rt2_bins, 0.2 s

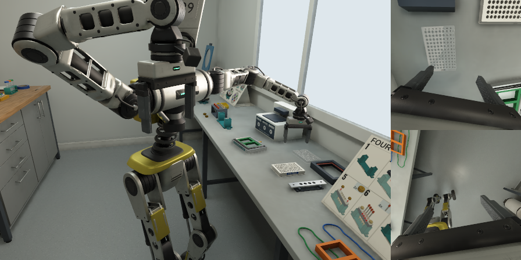R 356 -315 432, 0 0 -100, 0 -100 0, 110. L 304 601 80, 0 -1 -100, -77 -63 0, 99. Base. Camera 740 -666 604, -62 70 -35, 75 67 0

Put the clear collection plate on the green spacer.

0 128 128 128 128 128 128 0 151 133 129 127 129 156 25 128 128 128
